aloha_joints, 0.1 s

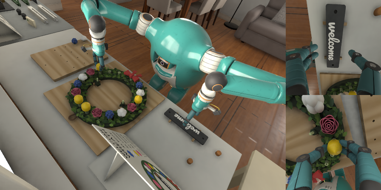R joints 118 81 -68 119 -76 93 -5, 457 -213 847, 0 0 -100, -32 -95 0, 27, tips 0 -21 145, 12 23 146, -12 24 146. L joints 139 114 -93 141 -72 89 55, 339 319 844, -1 0 -100, 100 2 -1, 80, tips 0 49 146, 12 -48 147, -12 -48 147. Torso joints 295. Base. Camera 855 368 1413, -57 -37 -74, -68 71 16
[2.422, 1.997, -1.629, 2.461, -1.258, 1.548, 0.967, 0.63, 0.000, 0.049, 0.146, 0.012, -0.048, 0.147, -0.012, -0.048, 0.147, 2.062, 1.417, -1.194, 2.081, -1.328, 1.629, -0.085, 0.21, 0.000, -0.021, 0.145, 0.012, 0.023, 0.146, -0.012, 0.024, 0.146, 0.295, 0.000, 0.000, 0.000]

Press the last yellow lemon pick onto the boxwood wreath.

[2.422, 1.994, -1.629, 2.459, -1.258, 1.547, 0.967, 0.63, 0.000, 0.049, 0.146, 0.012, -0.048, 0.147, -0.012, -0.048, 0.147, 2.035, 1.416, -1.202, 2.088, -1.353, 1.606, -0.086, 0.10, 0.000, 0.008, 0.131, 0.012, 0.000, 0.137, -0.012, -0.001, 0.136, 0.295, 0.000, 0.000, 0.000]
